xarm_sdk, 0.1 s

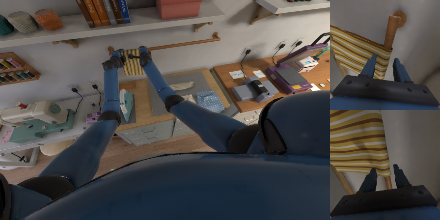R 873 -34 1210, 95 0 -31, 31 0 95, 47. L 874 116 1210, 92 -24 -30, 31 -1 95, 47. Base. Camera 93 -14 1715, 47 -11 -88, -23 -97 0
right.set_servo_cartesian([873.4, -34.0, 1210.4, 108.2, -0.3, 89.9])
right.set_gripper_position(423)
left.set_servo_cartesian([873.6, 115.8, 1210.3, 107.8, 4.0, 76.4])
left.set_gripper_position(422)
base.move(0.0, 0.0, 0.0)

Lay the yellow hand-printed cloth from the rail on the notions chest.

right.set_servo_cartesian([876.0, -33.4, 1209.9, 108.2, -0.3, 89.9])
left.set_servo_cartesian([876.2, 116.3, 1209.8, 107.8, 4.0, 76.4])
base.move(0.1, 0.2, 0.0)
